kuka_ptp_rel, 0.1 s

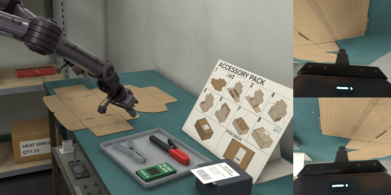R joints 81 43 -115 84 -20 -9 95, 629 -165 37, 52 33 -79, -53 85 0, 0. L joints 57 70 -92 106 -20 -30 96, 534 288 38, 61 -9 -79, 14 99 0, 0. Torso joints 782. Base. Camera 268 -1602 660, 26 90 -35, 96 -27 1

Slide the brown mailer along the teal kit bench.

R: PTP_REL {A1 -0.06, A2 -0.10, A3 0.00, A4 -0.19, A5 0.03, A6 0.08, A7 -0.01}
L: PTP_REL {A1 0.01, A2 -0.08, A3 0.01, A4 -0.11, A5 -0.06, A6 0.04, A7 0.02}
L: GRIP(1.2)
